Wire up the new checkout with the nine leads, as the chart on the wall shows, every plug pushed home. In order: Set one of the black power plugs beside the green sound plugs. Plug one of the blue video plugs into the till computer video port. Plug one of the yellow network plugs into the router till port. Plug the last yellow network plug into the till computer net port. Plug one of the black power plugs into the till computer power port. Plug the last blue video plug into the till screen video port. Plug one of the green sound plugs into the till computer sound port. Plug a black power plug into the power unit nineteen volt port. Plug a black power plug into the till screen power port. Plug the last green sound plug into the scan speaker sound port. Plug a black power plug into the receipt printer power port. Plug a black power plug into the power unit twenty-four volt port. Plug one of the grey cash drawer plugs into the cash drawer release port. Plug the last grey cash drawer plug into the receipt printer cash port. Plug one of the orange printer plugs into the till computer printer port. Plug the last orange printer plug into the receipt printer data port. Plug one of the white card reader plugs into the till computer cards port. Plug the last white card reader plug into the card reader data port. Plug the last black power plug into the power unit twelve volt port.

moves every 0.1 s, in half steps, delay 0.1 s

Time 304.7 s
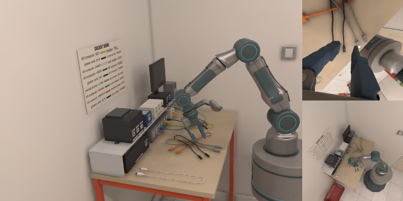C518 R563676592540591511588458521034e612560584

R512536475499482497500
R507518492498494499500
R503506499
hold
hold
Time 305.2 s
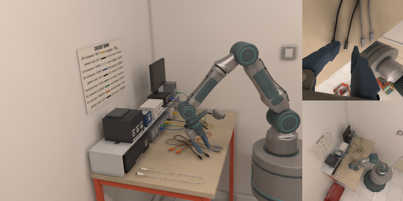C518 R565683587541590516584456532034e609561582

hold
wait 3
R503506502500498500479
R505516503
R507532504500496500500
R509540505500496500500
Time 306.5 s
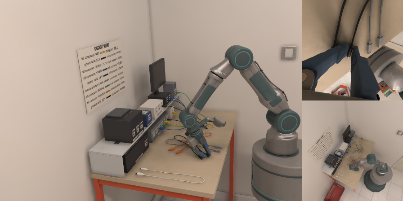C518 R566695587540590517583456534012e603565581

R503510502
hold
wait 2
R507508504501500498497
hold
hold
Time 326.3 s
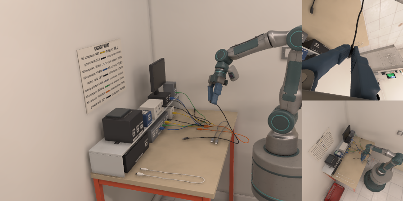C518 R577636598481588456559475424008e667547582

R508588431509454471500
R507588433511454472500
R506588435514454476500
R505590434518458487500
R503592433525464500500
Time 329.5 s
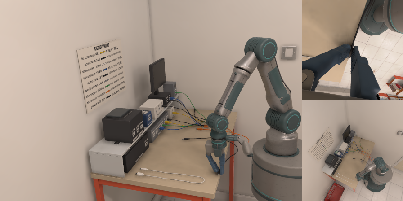C518 R572695543505600499593495464008e623556568

R497502501
R495500504
R496500503
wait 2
R499498502500500500500
R498494503499500497500
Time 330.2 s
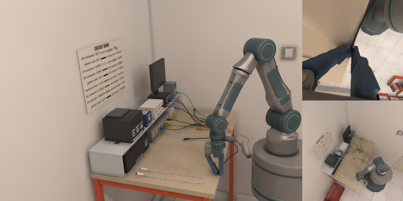C518 R571696543505600498593494464008e622557568

R494482506495498493500
R491462509490494485500
R482434515486492476500
R479418521483490468500
R469408531486488472500
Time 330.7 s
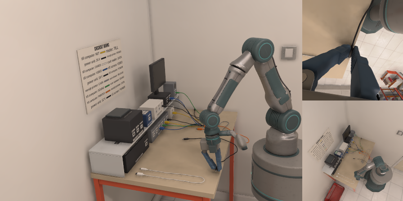C518 R568684546522597490592476470008e620557573

R463404541490488481500
R457404549494488494500
R453408556499486506500
R449410559501486514500
R446412559500486516500
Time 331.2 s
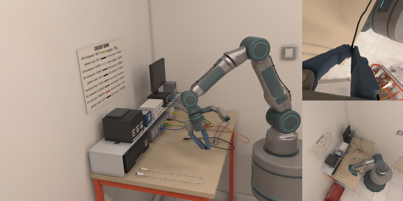C518 R557663558528595487594470481008e622555580

R446412559500486516500
R446414559500486516500
R443414558501488519500
R441416557500488521500
R437418556496488523500
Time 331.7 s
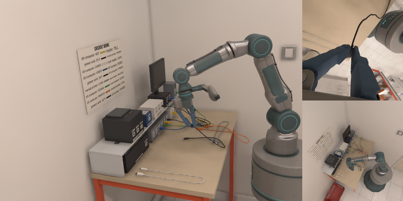C518 R542641573514598489599485493008e625554584

R433420554495488525500
R432424552495490525500
R434432548496488523500
R446454539497486517500
R462484527499486511500
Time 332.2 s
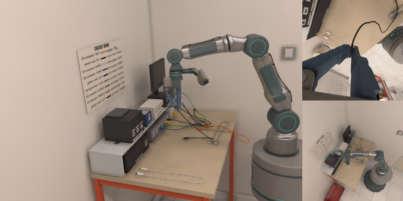C518 R525622586496599485600505504008e621555589

R486528508503482499500
R507562495509480489500
R522590485512478482500
R530602480516478479500
R539604478516480479500
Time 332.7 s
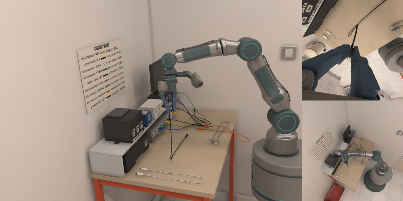C518 R524638586508599492597494524008e613559587

R547598478516484479500
R560588478513494480500
R570580477512502482500
R583572478510512483500
R589566476509516484500
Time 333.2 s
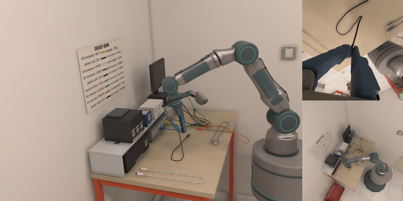C518 R540662579525597504593474525008e610561582

R587560480509518484500
R578552479506516485500
R559540485504514489500
R542524491502508492500
R523510497500504496500
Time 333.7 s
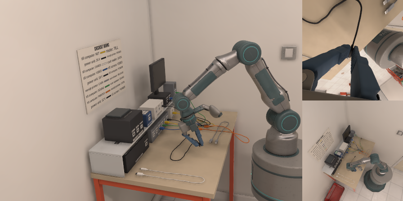C518 R557674575536593506592464512008e611560580

R510502499
hold
R503498499
hold
hold
R512502502500506504500
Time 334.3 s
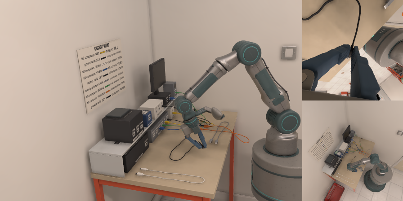C518 R558676574537593505592463511008e611560580

R525508505500514509500
R549516507499526518500
R566524509500536525500
R581528511501542530500
R582532509504546530500
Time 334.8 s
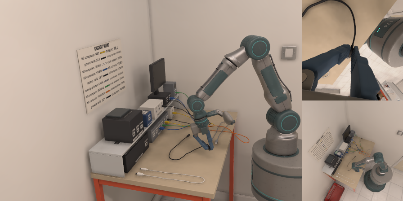C518 R573682576518598498597482483008e627553583

R569530495504540525500
R547528478505530519500
R518524455503516511500
R499520440500506504500
R488518436
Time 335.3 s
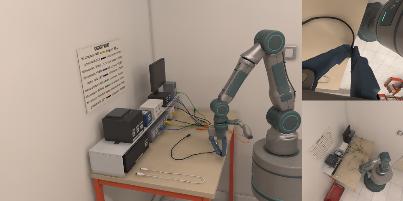C518 R580689566505600499593495464008e636550581

R488514443500500500500
R491508458
R496504475
R500500488
hold
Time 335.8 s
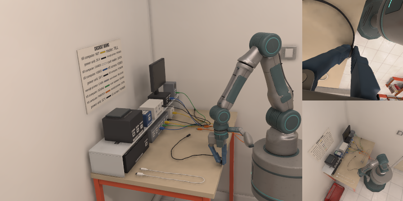C518 R578692558505600499593495464008e631552576

hold
R502498501
hold
R502502501
R502506501
R502512501
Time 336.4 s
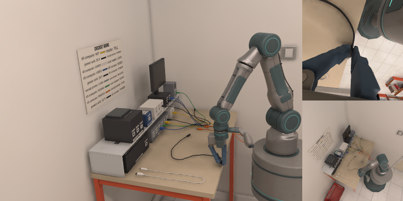C518 R578693558505600499593495464008e630552576

R502518501
R502516501
R500510500
R499502502
R496500503
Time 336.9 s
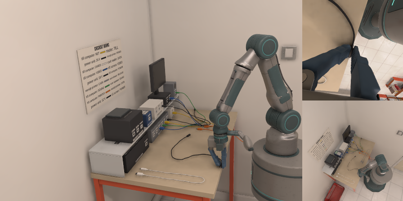C518 R578696558505600499593495464008e627554575

R496500503
hold
hold
R498500503
R496500503
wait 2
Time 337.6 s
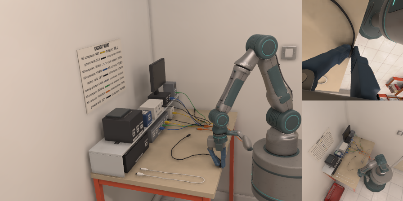C518 R577696558506600498593494464008e626554575

R495500504499500502507
hold
hold
R495500504502500501500
R497502505
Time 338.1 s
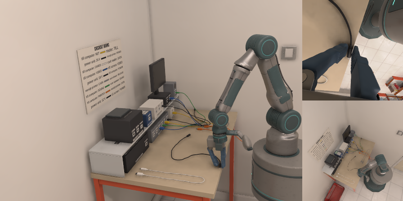C518 R577696558506600498593494464015e626554575

R500504509
R502506513
R506506515
R505502512
R502500508
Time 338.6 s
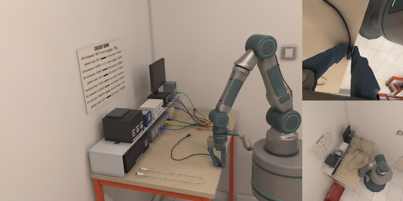C518 R578697560506600498593494464015e626554576

hold
hold
R502498505
R502500508500500500497
hold
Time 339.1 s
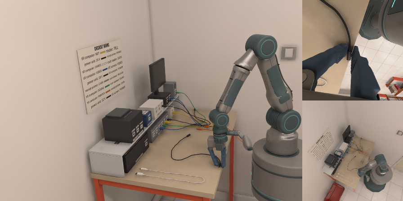C518 R578697561506600498593494464015e626554576

R502504505502500501493
R501504503501500503494
R501502503501500503495
R501502503500500500495
hold
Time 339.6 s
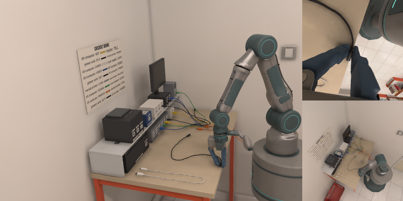C518 R578697561505600498593495464010e626554576

hold
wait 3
R501494503
R499482502
R493460505502504501500
R481442510501510503500
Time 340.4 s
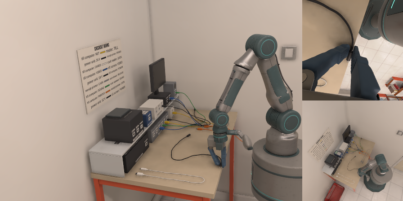C518 R578694562506600498593494463010e629553577

R457436520499524502500
R432442528500538500500
R408446538501550498500
R398448544502558501500
R394448546502560501500
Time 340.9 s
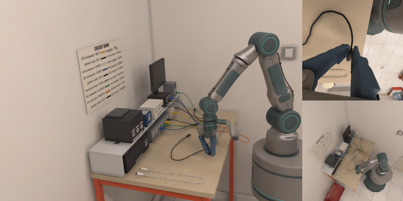C518 R558679570505600496573494432010e627553581

R392450545501560503500
R390450546501560503500
R390450546501560503500
R391450547502558501500
R391450547502558501500
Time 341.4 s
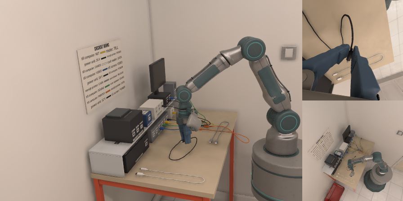C518 R532668581503600495532494405010e613559585

R391448547501560503500
R392450545501560503500
R395454545501556503500
R402464541501552503500
R421484536501538503500
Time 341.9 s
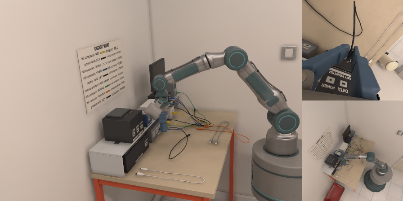C518 R501655594500600495475495403010e595572590

R442502530501524503500
R467512518501512503500
R487512511
R498506503
hold
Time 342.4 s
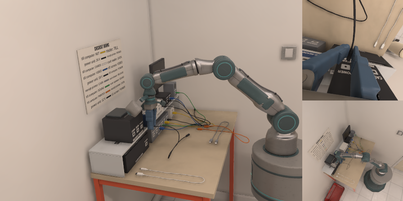C518 R492657598498600495463495407010e588578592

hold
hold
hold
R498496503
R493496505499500497500
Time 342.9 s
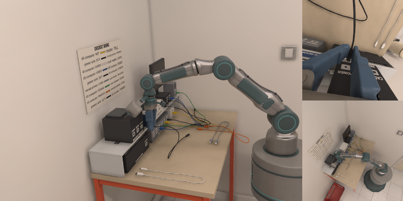C518 R492657598498600496464495407010e587579592

R486494508497502496500
R483496509497502496500
R486498508
R491502504
R495500502500500500500
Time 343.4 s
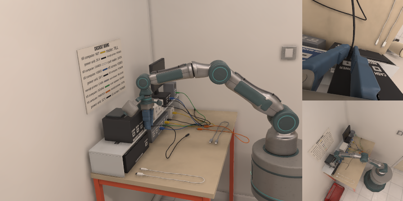C518 R488657600501600494463495407010e582585594

R499500502
R499500502
R498500503
R496500503
R496500503
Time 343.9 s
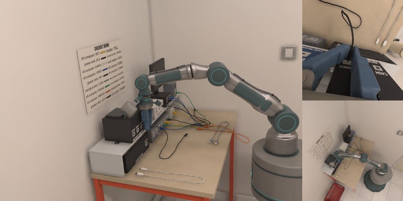C518 R487657600501600494463495407010e581586594

hold
hold
R496500503
R494498503
R490498506
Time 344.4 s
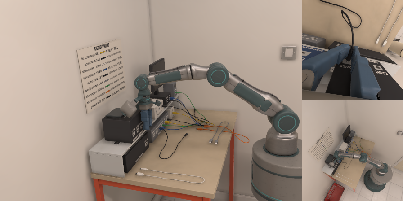C518 R487657600501600494462495408010e580588594

R487498507
R487498507
R487498507
R495498504
R498498503
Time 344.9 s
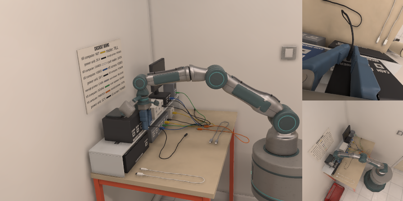C518 R485657601502600494462495408010e579590594

hold
hold
R502498501
R504498500
hold
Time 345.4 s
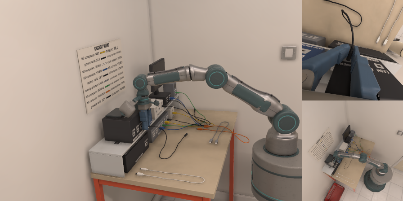C518 R485657601501600494462495407010e579588594

R506498501
hold
hold
R506498501500500500510
R506498501500500500509
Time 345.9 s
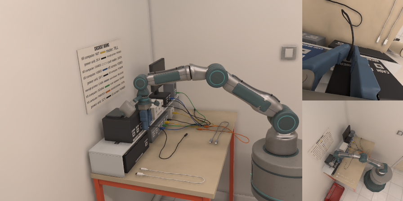C518 R485657601500600494463495407010e580588594

hold
R504496500
R504494500
R502482501
R500466500
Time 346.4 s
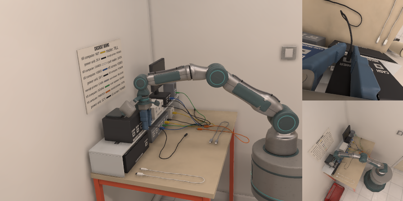C518 R486656601501600494463495407019e580588594

R501454498
R509454496
R531464490
R551476483
R555484483
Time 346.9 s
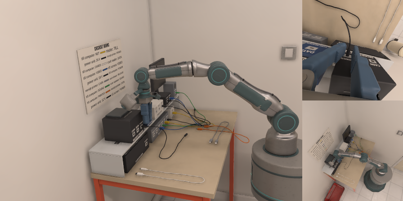C518 R492647598500600494463495407019e585581593

R544488488
R524494493
hold
hold
hold
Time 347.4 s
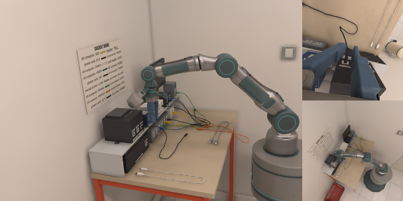C518 R496646597501600494463495407019e590576592

hold
R503494502
Re492522502
Re493534501
Re493542501
Re493540501
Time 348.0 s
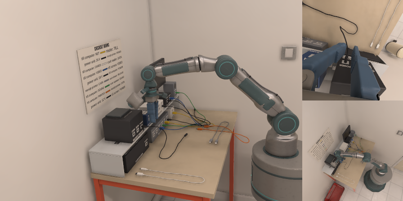C518 R496646597501600494463495407019e590580592

Re492542502
R503498499e490542501
Re490536501
hold
R503498502
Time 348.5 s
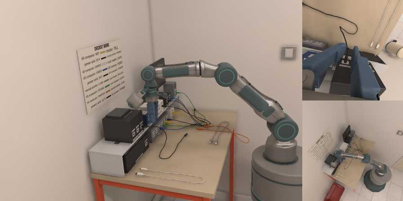C518 R496646597501600494463495407019e590588592

hold
hold
hold
R522498522496518503515
R542498544494536503487
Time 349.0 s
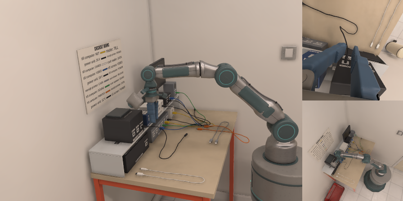C518 R497646598500600494459494409019e592586593

R561494568490550506500
R567494576491558509500
R570496580490564510500
R571496578491564511500
R568498579493562512500
